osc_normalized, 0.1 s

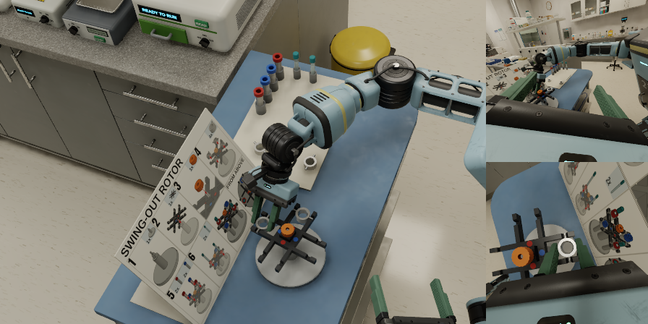R 681 -168 1011, 30 42 -85, 81 -59 0, 33. L 425 116 1226, 6 -100 -7, -93 -3 -37, 110. Base. Camera 616 591 2296, 7 -59 -81, -99 4 -11

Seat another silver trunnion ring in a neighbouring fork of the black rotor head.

[0.000, 0.000, 0.000, 0.000, 0.000, 0.000, 0.13, 0.000, 0.000, 0.000, 0.000, 0.000, 0.000, -1.00, 0.000, 0.000, 0.000]
